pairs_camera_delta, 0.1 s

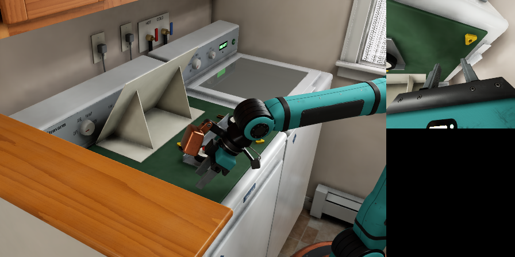R 21 134 1066, -58 70 42, -1 51 -86, 48. Camera 743, 3 -86 -51

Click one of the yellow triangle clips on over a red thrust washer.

position x=-6 y=+39 z=-43 rotation rx=+0.0 ry=-2.4 rz=-0.9
